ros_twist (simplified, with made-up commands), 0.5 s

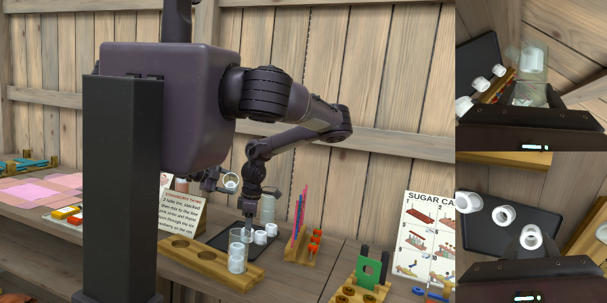R 436 -57 76, 3 2 -100, -93 -35 -4, 46. L 545 75 190, 72 -62 -32, 49 13 86, 58. Base. Camera -614 -506 570, 87 46 -19, 48 -88 7

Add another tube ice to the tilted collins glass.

right_twist: {linear: {x: 0.001, y: 0.052, z: 0.136}, angular: {x: 0.30, y: -0.57, z: 0.02}}
right_gripper: {position: 0.033}
left_twist: {linear: {x: -0.001, y: 0.000, z: 0.000}, angular: {x: 0.00, y: 0.00, z: 0.00}}
left_gripper: {position: 0.047}
cmd_vel: {linear: {x: 0.000, y: 0.000}, angular: {z: 0.000}}
